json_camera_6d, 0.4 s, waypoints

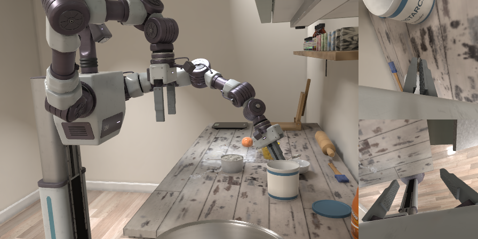R -36 -17 978, 5 98 18, -25 19 -95, 104. L 375 164 1258, 40 88 -25, -53 44 73, 8. Camera 470, -5 -98 -18
{"right": {"position": [-0.036, -0.017, 0.978], "rotation": [0.968, -0.004, -0.252, -0.246, 0.189, -0.951], "gripper": 0.104}, "left": {"position": [0.375, 0.164, 1.258], "rotation": [-0.750, 0.162, -0.642, -0.526, 0.442, 0.726], "gripper": 0.008}}

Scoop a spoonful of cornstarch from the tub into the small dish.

{"right": {"position": [-0.036, -0.017, 0.977], "rotation": [0.968, -0.005, -0.252, -0.247, 0.188, -0.951], "gripper": 0.104}, "left": {"position": [0.378, 0.151, 1.249], "rotation": [-0.720, 0.006, -0.694, -0.504, 0.683, 0.529], "gripper": 0.000}}
